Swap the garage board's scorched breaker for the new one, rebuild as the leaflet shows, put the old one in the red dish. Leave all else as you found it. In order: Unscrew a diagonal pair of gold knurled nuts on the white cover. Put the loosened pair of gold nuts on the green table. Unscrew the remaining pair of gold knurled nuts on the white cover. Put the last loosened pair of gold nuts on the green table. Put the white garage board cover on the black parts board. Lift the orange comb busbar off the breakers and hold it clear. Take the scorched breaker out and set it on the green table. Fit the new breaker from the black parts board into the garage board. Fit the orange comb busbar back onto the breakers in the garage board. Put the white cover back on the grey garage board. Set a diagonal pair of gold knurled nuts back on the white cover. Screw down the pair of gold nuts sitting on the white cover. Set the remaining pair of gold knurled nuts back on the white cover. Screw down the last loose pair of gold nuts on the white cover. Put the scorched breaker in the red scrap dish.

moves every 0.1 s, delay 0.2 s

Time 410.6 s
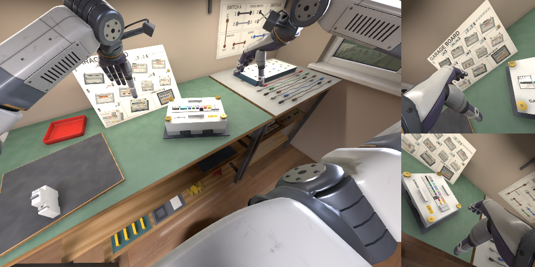C546 R542550373500600500446500584096t515488623i521606624m504606625r487607622l472604602e615520298 L437555362500600500554500416096t515512623i521394624m504394625r487393622l472396602e405536277 E467546

hold
B500498495
B500493483
B500486467
B500479452
B501474441
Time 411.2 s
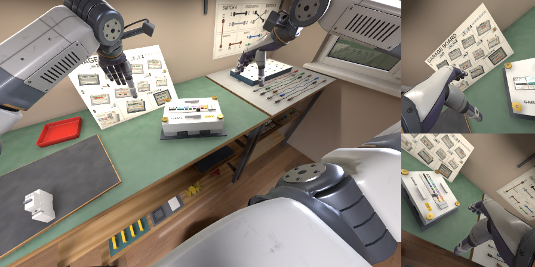C546 R542550373500600500446500584096t515488623i521606624m504606625r487607622l472604602e616520299 L437555362501600500554500416096t515512623i521394624m504394625r487393622l472396602e406536278 E467546

B503471434
B504471431
B505472434
B506476441
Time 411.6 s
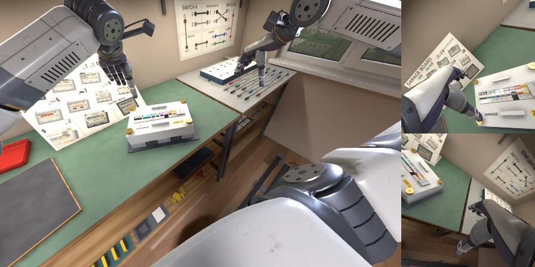C546 R542550373500600500446500584096t515488623i521606624m504606625r487607622l472604602e615520298 L437555362500600500554500416096t515512623i521394624m504394625r487393622l472396602e405536277 E467546

B506481452
B505487466
B503493482
hold
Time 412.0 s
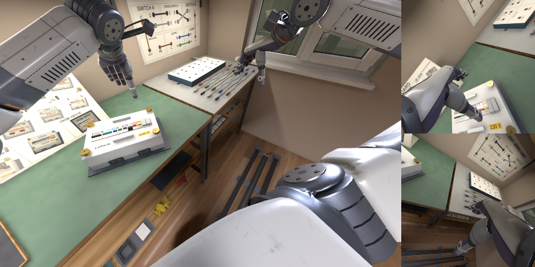C546 R542551373499600500446500584096t515488623i521606624m504606625r487607622l472604602e613520298 L437555362500600500554500416096t515512623i521394624m504394625r487393622l472396602e403536275 E467546

hold
hold
hold
hold
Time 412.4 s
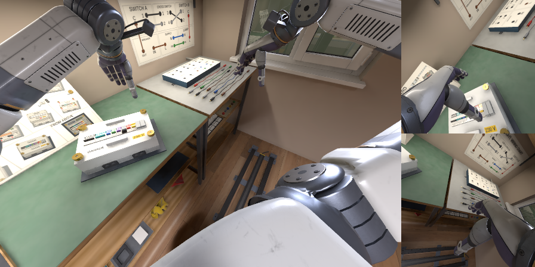C546 R542550373500600500446500584096t515488623i521606624m504606625r487607622l472604602e615520298 L437555362500600500554500416096t515512623i521394624m504394625r487393622l472396602e405536278 E467546

E503500
E519498
E547495
E581491
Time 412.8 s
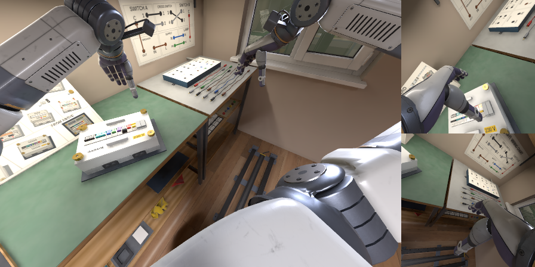C546 R545550372500600500448500585096t515488623i521606624m504606625r487607622l472604602e616520296 L439555363500600500552500415096t515512623i521394624m504394625r487393622l472396602e406536279 E468546

E611488
E632486
E638485
E630486
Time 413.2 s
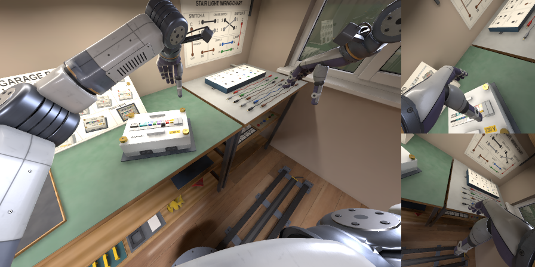C544 R597551340500600500486500599096t515488623i521606624m504606625r487607622l472604602e632521242 L497556375500600500514500401096t515512623i521394624m504394625r487393622l472396602e433537312 E492544

E609488
E577492
hold
hold
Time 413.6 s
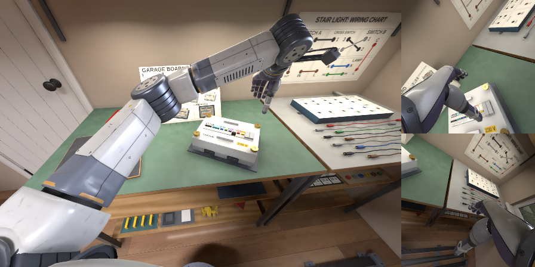C541 R636552284500600500532500595096t515488623i521606624m504606625r487607622l472604602e623522180 L562557359500600500468500405096t515512623i521394624m504394625r487393622l472396602e476538332 E519541

hold
hold
hold
hold
hold
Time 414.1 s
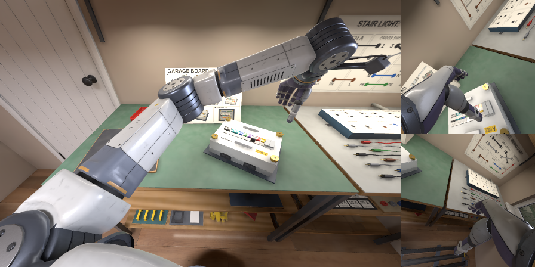C540 R640552269500600500542500591096t515488623i521606624m504606625r487607622l472604602e617522168 L575557352500600500458500409096t515512623i521394624m504394625r487393622l472396602e486538333 E524540

E493500
E471501
E440503
E416504
E409504
E425503
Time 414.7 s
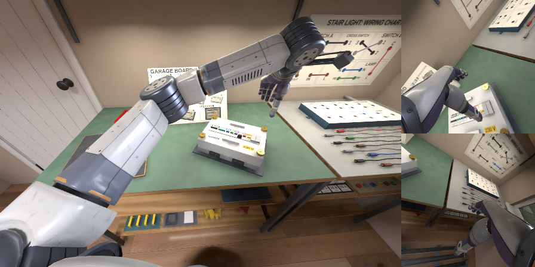C541 R633552290500600500528500596096t515488623i521606624m504606625r487607622l472604602e625522186 L556557362500600500472500404096t515512623i521394624m504394625r487393622l472396602e471538331 E516540

hold
hold
hold
hold
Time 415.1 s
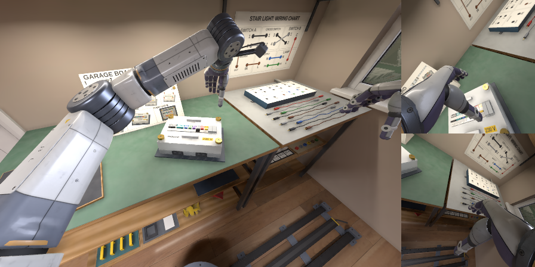C541 R609552328500600500497500600096t515488623i521606624m504606625r487607622l472604602e632522226 L513556373500600500502500400096t515512623i521394624m504394625r487393622l472396602e442538318 E498541

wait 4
Li501500500r500505501
Lm501500500r500528499l501515506
Li502500500m502500500r501560478l505546502
Lr502559452l507563478
